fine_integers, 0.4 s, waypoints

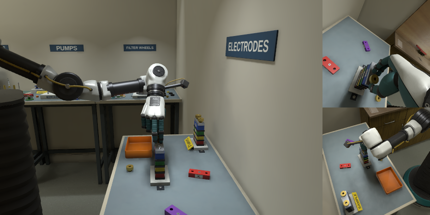R 504 -513 139, 0 0 -100, -63 -78 0, 29, tips 15 25 125, 24 69 126, 6 68 125, -10 40 66, -21 39 59. Base. Camera 110 -1108 432, 54 80 -26, 83 -56 0
50363,-51324,13894,29621,-10411,70,2876,1508,2492,12462,2370,6886,12591,602,6848,12518,-968,4039,6563,-2097,3934,5947,0,0,0

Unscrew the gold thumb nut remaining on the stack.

50367,-51268,13933,29679,-10271,61,1824,1513,3089,12463,2370,6186,12591,602,6348,12518,-977,4058,6487,-2073,3936,5963,-7,0,0
